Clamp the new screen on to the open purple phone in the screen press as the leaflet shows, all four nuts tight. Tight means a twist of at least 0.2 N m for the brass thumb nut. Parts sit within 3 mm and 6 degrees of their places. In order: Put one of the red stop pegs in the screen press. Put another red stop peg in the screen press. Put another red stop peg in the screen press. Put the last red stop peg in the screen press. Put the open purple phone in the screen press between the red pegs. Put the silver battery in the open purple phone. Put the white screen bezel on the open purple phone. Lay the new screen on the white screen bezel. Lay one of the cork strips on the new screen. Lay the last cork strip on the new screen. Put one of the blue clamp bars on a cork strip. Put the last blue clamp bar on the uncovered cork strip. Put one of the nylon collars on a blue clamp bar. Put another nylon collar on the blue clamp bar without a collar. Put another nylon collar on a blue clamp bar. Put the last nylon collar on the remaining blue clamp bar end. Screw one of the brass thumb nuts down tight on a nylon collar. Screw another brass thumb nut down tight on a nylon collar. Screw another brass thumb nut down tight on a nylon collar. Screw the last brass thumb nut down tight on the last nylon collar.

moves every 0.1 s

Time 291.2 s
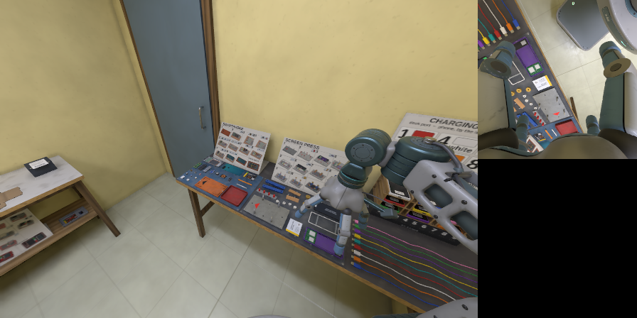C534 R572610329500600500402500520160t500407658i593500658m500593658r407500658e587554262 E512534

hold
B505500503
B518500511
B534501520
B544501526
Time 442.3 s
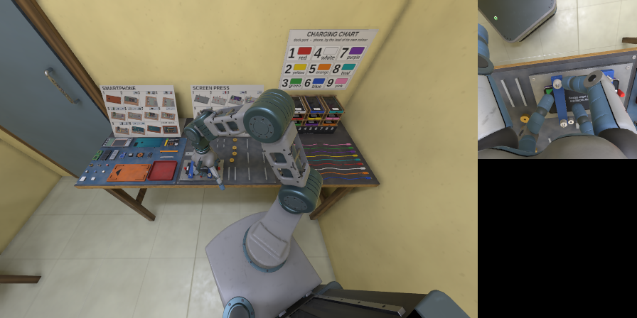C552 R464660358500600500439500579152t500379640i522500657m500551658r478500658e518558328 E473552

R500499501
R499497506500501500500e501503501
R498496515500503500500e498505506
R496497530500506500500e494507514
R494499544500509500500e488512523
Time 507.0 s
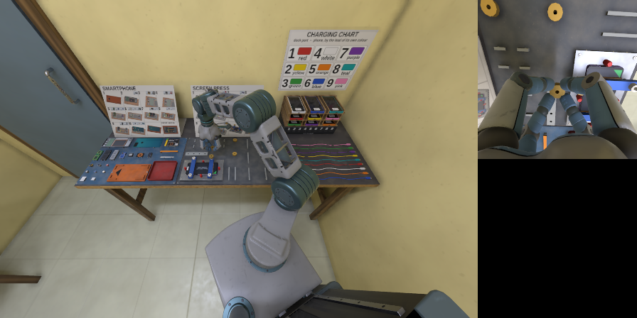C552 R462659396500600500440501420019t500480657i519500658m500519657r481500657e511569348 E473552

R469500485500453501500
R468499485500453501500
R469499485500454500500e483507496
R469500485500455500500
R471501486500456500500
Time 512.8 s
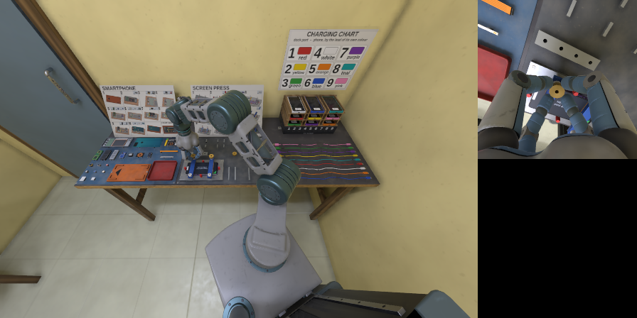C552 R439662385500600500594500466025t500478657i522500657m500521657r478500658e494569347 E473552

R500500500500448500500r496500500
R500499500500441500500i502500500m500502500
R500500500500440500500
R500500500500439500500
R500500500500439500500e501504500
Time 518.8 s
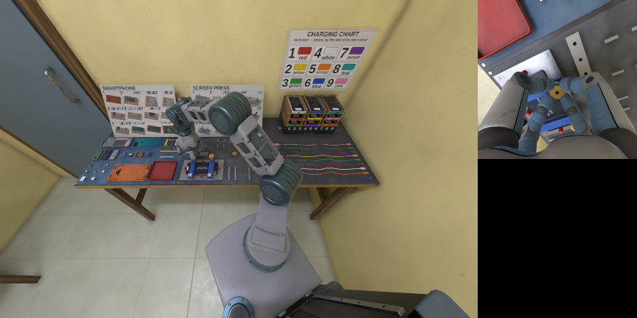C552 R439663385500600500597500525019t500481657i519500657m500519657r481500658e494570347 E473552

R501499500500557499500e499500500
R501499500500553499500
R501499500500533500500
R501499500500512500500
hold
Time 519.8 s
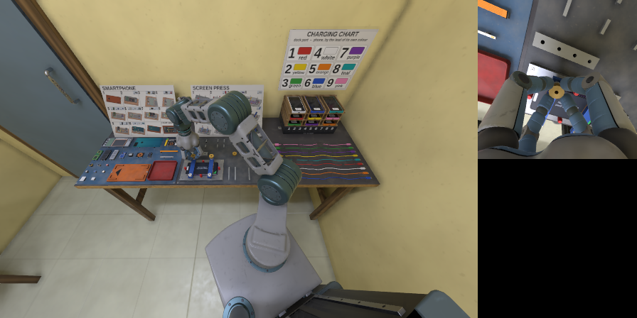C552 R440663385500600500593500465023t500479657i520500658m500520657r478500658e494569347 E473552

R500500499500465500500t500495500i507500500m500507500r494500499
R500500499500451500500t500495500i506500500m500505500
R500500500500445500500t500497500r497500499e502502499
R500500500500444500500
R500500500500444500500
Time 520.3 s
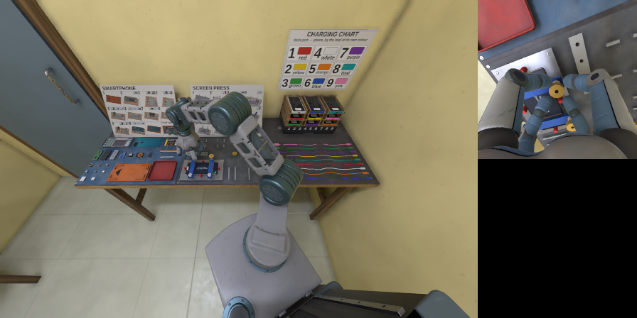C552 R440663385500600500585500552033t500473657i526500657m500526657r473500657e494570347 E473552

R499500500500443500500
R500500500500443500500e501503500
R500500500499444500500
R500500500499444500500
R500500500500443500500
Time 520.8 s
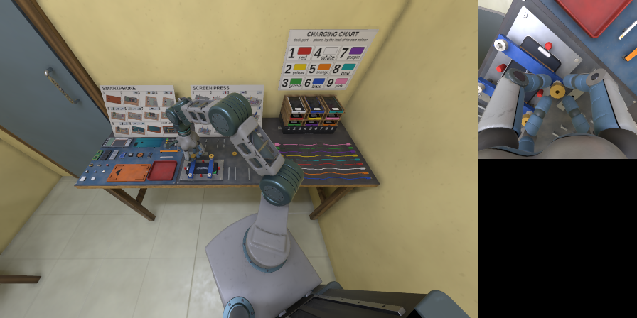C552 R439663385500600500508500600033t500473657i526500657m500526657r473500657e494571347 E473552

R500500500500443500500e502503499
R501499500500444500500
R500500500500444500500
R500500500500444500500
R500500500500444500500e501503500
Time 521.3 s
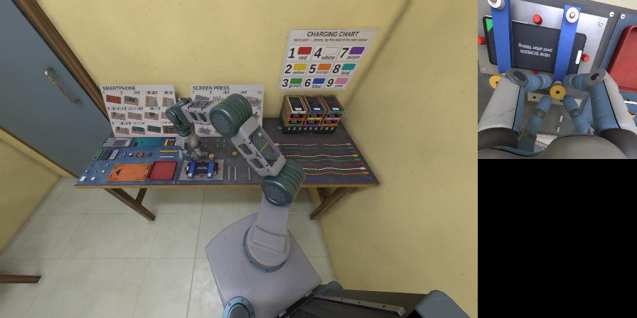C552 R440663385500600500413500549033t500473657i526500657m500526657r473500657e495571346 E473552

R500500500500444500500
R500500500500443500500
R499500500500443500500
R500500500500444500500e501504500
R500500500500444500500
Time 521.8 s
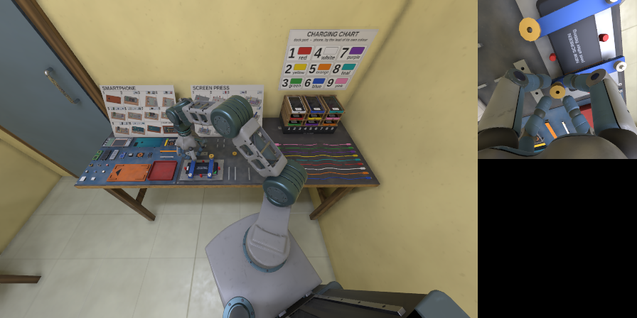C552 R439663385500600500409500458033t500473657i526500657m500526657r473500657e495572346 E473552

R501500500500444500500
R500500500500444500500
R500500500500443500500
R500500499500443500500
R500500499500444500500e501502499
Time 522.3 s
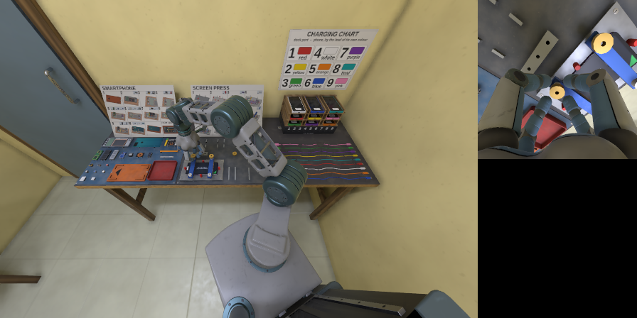C552 R440663385500600500490500401033t500473657i526500657m500526657r473500657e495573347 E473552

R500500500500444500500
R500500500500444500500
R500500500500447501500
R500499500500467501500
R500499501500488500500
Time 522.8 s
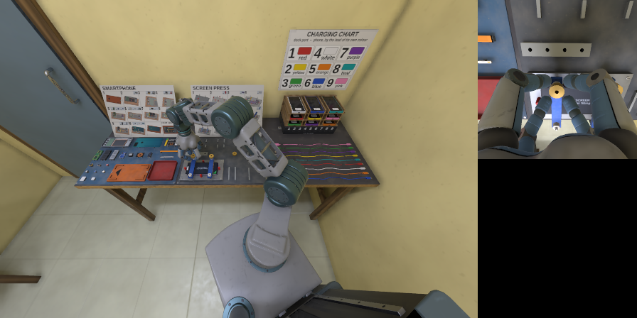C552 R440663385500600500573500431033t500473657i526500657m500526657r473500657e496573347 E473552

hold
hold
R501500500501501500500t500505500i495500500m500496500r504500500
R501500500501504500500e502502498
R500500499500510500500t500505500i495500500e502503499
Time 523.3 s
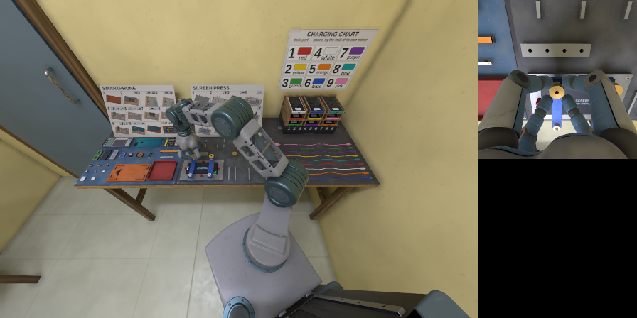C551 R440663385500600500570500429026t500478657i523500658m500523657r476500657e496574346 E473552

R500500500500519500500t500505500i495500500m500496500r504500500
R499500500500534500500t500501500i495500500m500496500r504500500
R500500500500548500500t500499500i495500500
R500500500500555500500i500500499m500501500r504500500
R500500500500557500500t500506498i493500496m500494497r505500497e499500501
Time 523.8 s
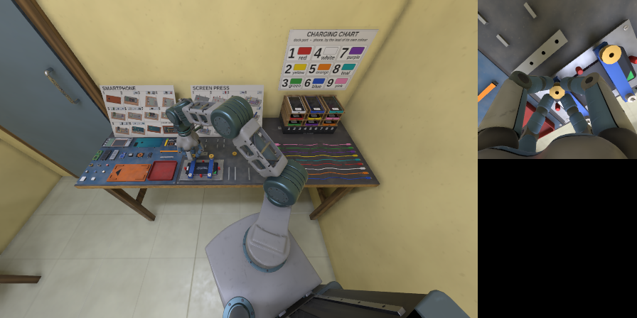C552 R439663385500600500501500400024t500478658i520500658m500521658r479500658e495573346 E473552

R500500500500557500500t500511496i486500493m500487494r512500494
R500500500500556500500t500513494i480500490m500482491r517500491
R500499500500556500500r517500491
R500499500500557500500m500483491e499501501
R500499500500557500500
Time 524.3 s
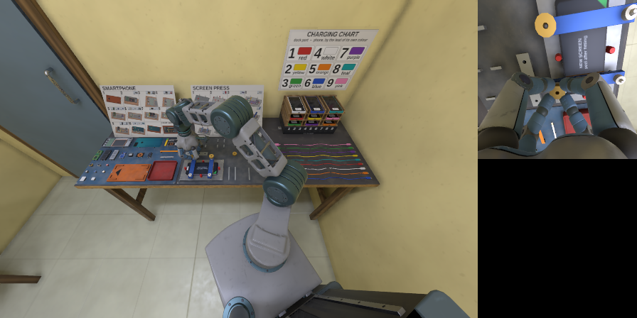C552 R440663385500600500414500449019t500482657i518500657m500519657r480500657e495573346 E473552

R500499500500557500500
R500499501500556500500
R500499501500556500500e501500500
R500499501500557500500
R500499501500557500500
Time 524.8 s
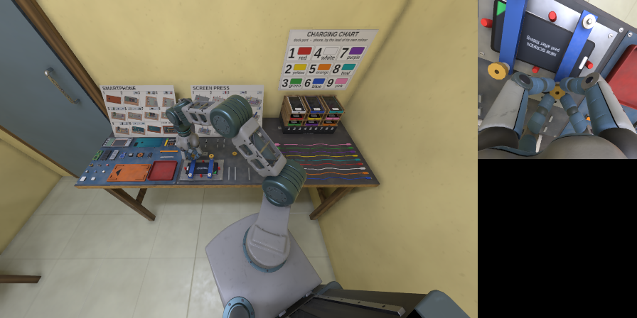C552 R439663385500600500412500548019t500482657i518500657m500519657r480500657e495572347 E473552

R500499501500557500500
R501499501500556500500e500500501
R501499501500556500500
R501499501500557500500
R501499501500557500500
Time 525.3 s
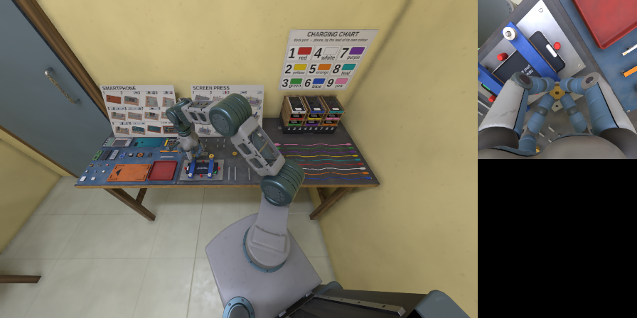C552 R439663385500600500486500599019t500481657i518500657m500519657r480500657e495571347 E473552

R501499500500557500500e501500500
R501499500500557500500
R501499500500556500500
R501499500500556499500
R501499500500556499500
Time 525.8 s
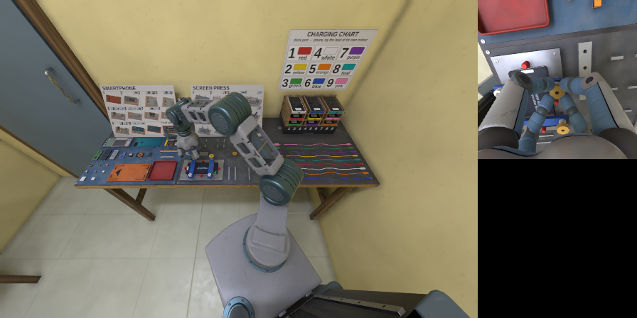C552 R439663385500600500584500554019t500481657i518500657m500519657r480500657e494570347 E473552

R501499500500557500500e501500500
R501499500500557500500
R501499500500556500500
R501499500500553500500i482501490r516501492
R501499499500534500500
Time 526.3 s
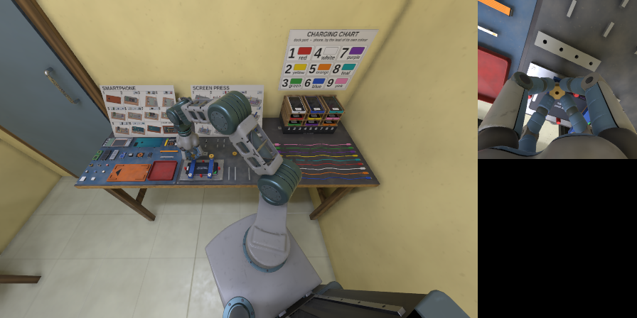C552 R439663385499600500591501459019t500481657i518500657m500519657r480500657e494569347 E473552

hold
hold
hold
Rt500506497i490500495m500491496r508500496
R501499500500496500500t500500499i499500500m500500499r499500500
R501499500500489500500t500498500i502500500m500502500r498500500
